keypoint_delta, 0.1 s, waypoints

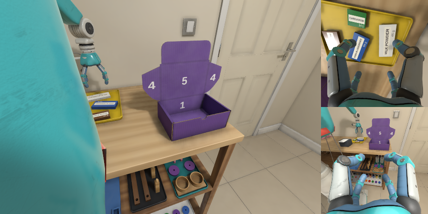R 324 134 -99, -45 15 88, 67 71 22, 60, tips 0 -37 123, 36 0 123, 0 36 123, -37 0 123. L -307 223 605, 0 100 0, -95 0 31, 102, tips 0 58 123, 58 0 123, 0 -57 123, -57 0 124. Base. Head 57 31. Camera 339, 0 52 85, 100 0 0

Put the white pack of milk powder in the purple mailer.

R501500499496497499502503502t500500500i500500500m500500500r501500500 L475515524496499503504501501t500500500i500500500m500500500r500500500 B500500500 E499500
